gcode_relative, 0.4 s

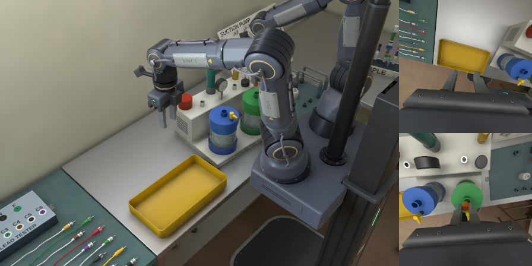R 352 -63 252, 0 -1 -100, -9 -100 1, 15. L 350 377 324, -1 0 -100, 17 -99 0, 39. Base. Camera -383 999 1121, 52 -54 -66, -72 -70 0

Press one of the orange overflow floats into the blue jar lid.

T1 G91 G1 X5.8 Y94.2 Z1.1 A0.1 B0.1 C-0.1 S13.3
T2 G91 G1 X0.0 Y0.4 Z-0.1
